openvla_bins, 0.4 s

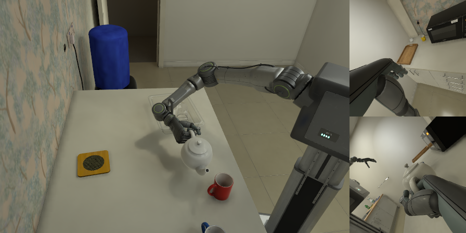R 128 87 1284, 97 24 6, -11 62 -78, 0, tips 41 77 121, 25 50 75, 6 49 77, -12 43 64, -26 45 65. L 786 246 515, -6 79 61, 59 -47 66, 114, tips 18 13 147, 25 -124 148, 5 -124 149, -15 -125 145, -33 -123 122. Camera 994, 6 -79 -61

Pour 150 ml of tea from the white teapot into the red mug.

143 122 143 132 107 113 0 128 128 128 128 128 128 129 128 128 128 128 128 128 128 128 128 128 128 128 128 128 255 128 128 128 128 128 128 128 128 128 128 128 128 128 128 128
